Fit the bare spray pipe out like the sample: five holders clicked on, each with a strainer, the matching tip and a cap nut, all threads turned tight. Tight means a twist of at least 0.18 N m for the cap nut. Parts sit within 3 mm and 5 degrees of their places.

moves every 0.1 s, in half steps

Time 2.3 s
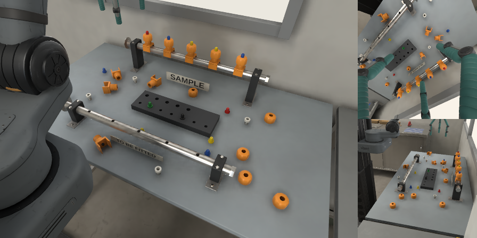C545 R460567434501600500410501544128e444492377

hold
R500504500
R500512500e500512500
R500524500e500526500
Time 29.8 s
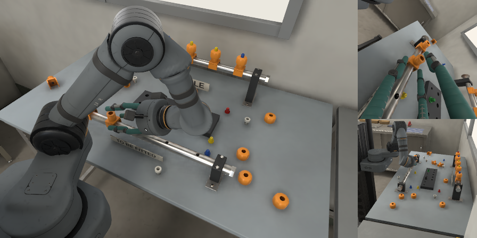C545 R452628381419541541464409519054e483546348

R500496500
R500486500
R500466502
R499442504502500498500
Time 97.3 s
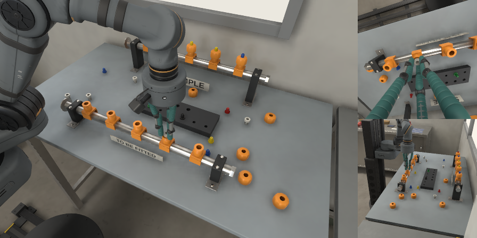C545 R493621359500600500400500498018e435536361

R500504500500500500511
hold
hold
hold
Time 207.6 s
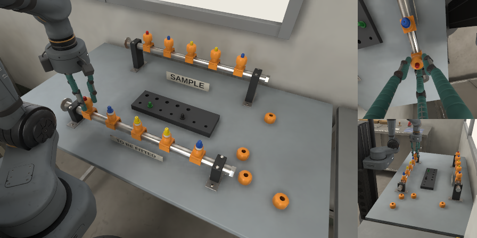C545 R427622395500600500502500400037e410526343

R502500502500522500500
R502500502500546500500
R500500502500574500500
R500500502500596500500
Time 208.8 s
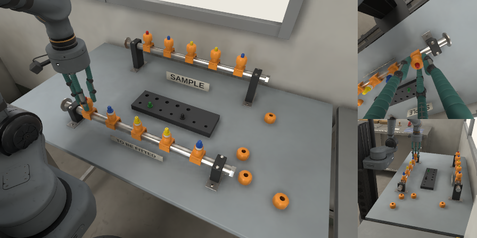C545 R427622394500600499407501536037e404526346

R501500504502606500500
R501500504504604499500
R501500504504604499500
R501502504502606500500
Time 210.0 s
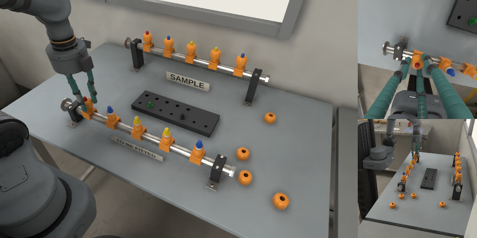C545 R427623394500600499589500546037e401526347

R501502504502534500500
hold
R501502504502508500500
hold
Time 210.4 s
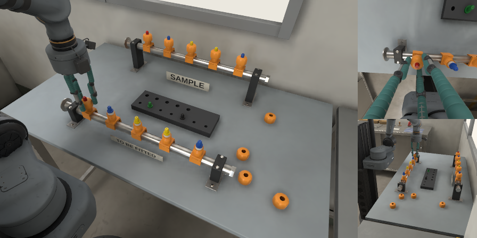C545 R427623394500600500595500532037e401526347

R501500504502504500500
R501500504502514500500
R501500504500524500500
R501500504500526500500
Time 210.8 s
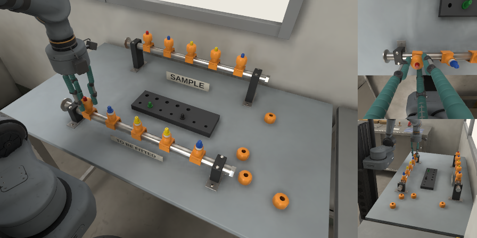C545 R427623394500600499597500523037e401526347

R503502504502524500500
R503500504502514500500
hold
hold
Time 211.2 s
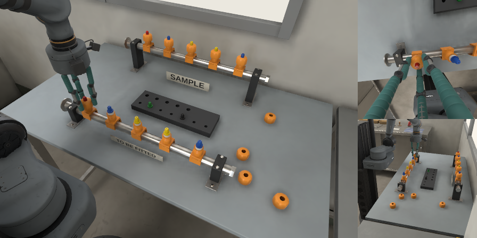C545 R427623394500600499599500512036e401527347

R501500504502514500500
R501500504502526500500
R503500504502528500500
R503500504500524500500
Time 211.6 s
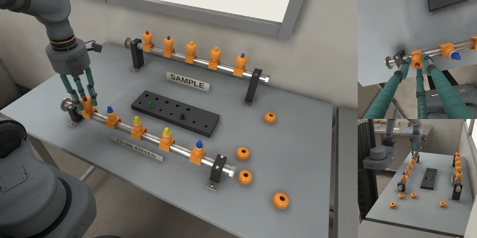C545 R427623394500600500600500500037e400527347

R503500504500518500500
hold
R501500504502506500500
hold
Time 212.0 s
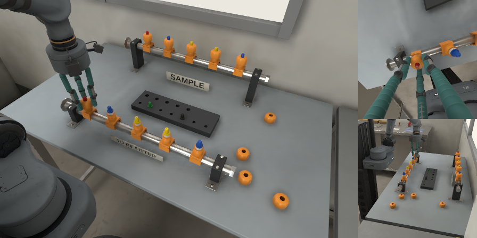C545 R427623394500600499600500494037e401527347

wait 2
R502502502
R502504500
R502504498
R502506498
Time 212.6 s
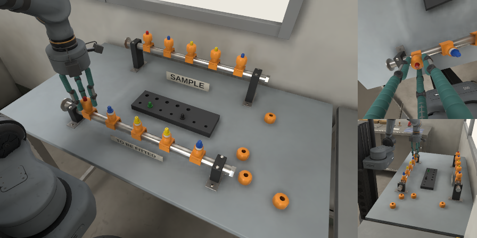C545 R427623394500600500600500494037e400526347

hold
R502506498
hold
R502504498
R502502498
hold
hold
R502500498
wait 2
R502500498500504500511
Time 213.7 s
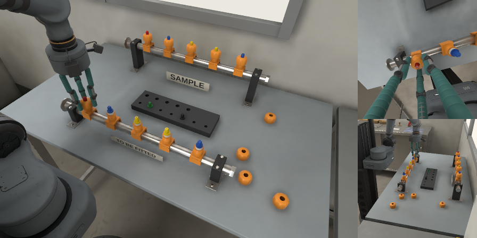C545 R427623394500600500600500494037e400526346

hold
hold
hold
hold
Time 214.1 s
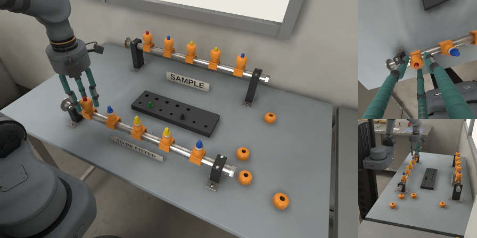C545 R427623394500600500600500492048e400526346

hold
R500494500
R500484500
R504468499500496500500
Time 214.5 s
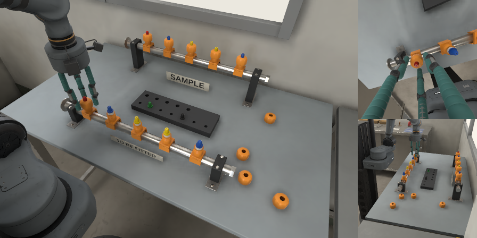C545 R427620394500600500600500492048e400526346

R512450496500492500500
R535448491500482500500
R564464482500466500500
R587482476498454500503
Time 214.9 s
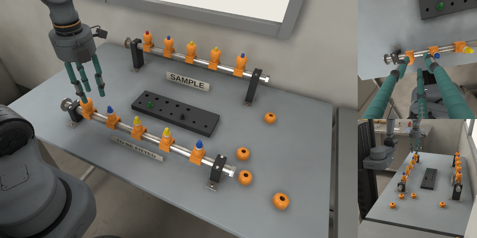C545 R437611391500600501599500512048e401526344

R599494475498448500500
R603500474500444500500e545504529
R603500472500444498500
R603500470500444498500
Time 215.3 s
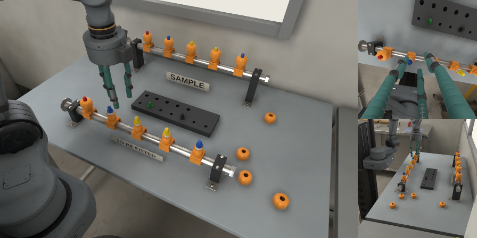C545 R460610385500600500586500551051e412527350

R605502472500444498500
R605502472500444498500
R601500472500444498500
R601500472502444498500
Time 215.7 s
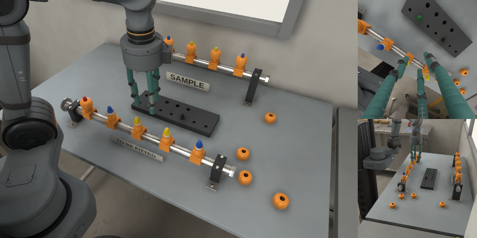C545 R483610378499600500557501582051e428528354

R603500472502444498500
R605500472500444498500
R603500472500444498500
R603500472502444498500
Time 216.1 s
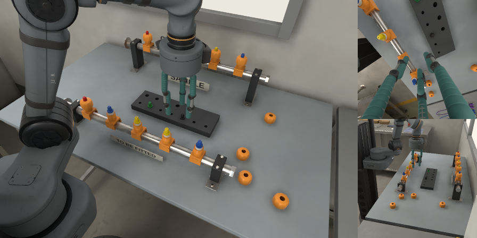C545 R506610372499600500518500598051e447530355

R603500472502444498500
R603500472502444498500
R601502474500444498500
R603504472500444498500
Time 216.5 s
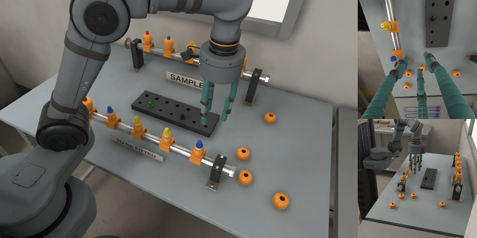C545 R528610366499600499475500597051e468535354

R603510472502444498500
R597526473502448498500
R587546476502452498500
R572560483502460498500
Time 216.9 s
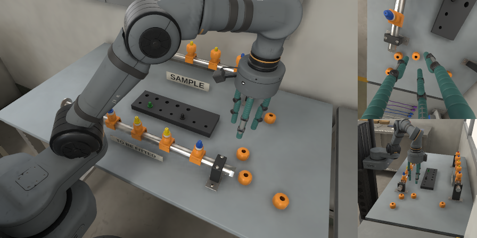C545 R549618360499600500440500580051e489543350

R555568488502472498500
R533564493502482498500e527534502
R514552498
R502538502500498498500
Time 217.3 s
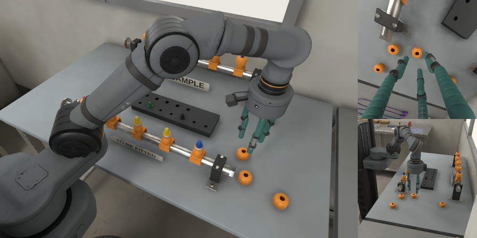C545 R555631358499600500432499573051e498550349

R500520500
R502508500500500498500
R500502500
hold
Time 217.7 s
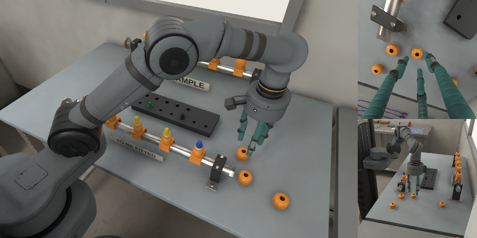C545 R555633358500600500431500573051e497551350

hold
hold
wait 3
R494504501
R488510500
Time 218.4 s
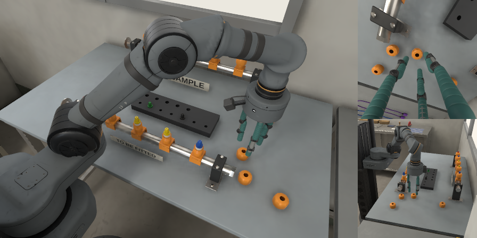C545 R554633358500600500431500573051e497551350

R486520500
R490528498
R494534499
R498534500
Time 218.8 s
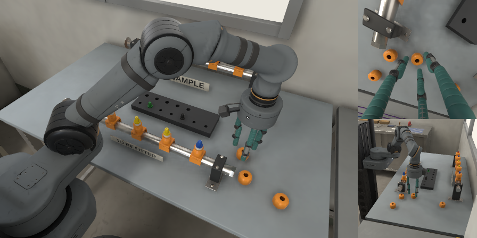C545 R552640358500600500431500573051e495552350

R500530500
R500526498500500500482
R500516500
R500506500
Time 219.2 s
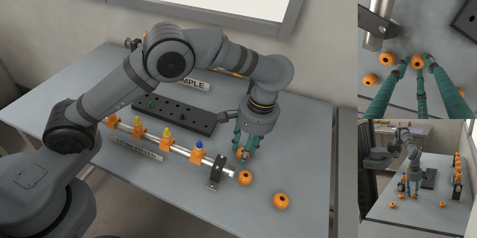C545 R552644358500600500431500573043e496554351

hold
R500500500
hold
hold
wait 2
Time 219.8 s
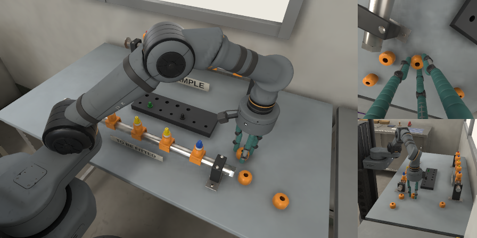C545 R552644358500600500431500573036e496554351

R500490500
R500478500
R500454500
R498432500500498500500
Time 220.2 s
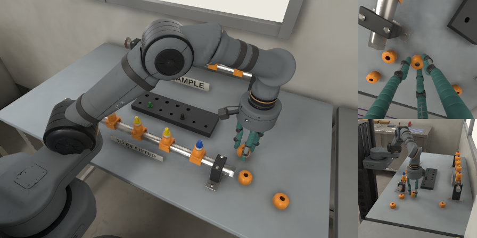C545 R553639358500600500431500573036e495551350

R486420502500492500500
R471418507500482502500
R449424512500470502500
R432430517500460502500
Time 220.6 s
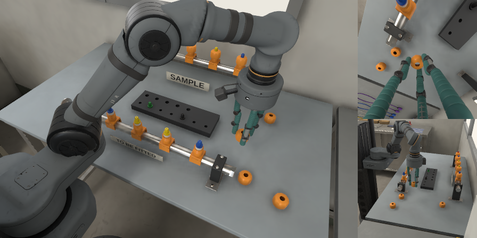C545 R546621359500600501422500563036e488542350

R418438519498454500500
R412446520498450500500
R406460523498446502500
R402476523499442504500
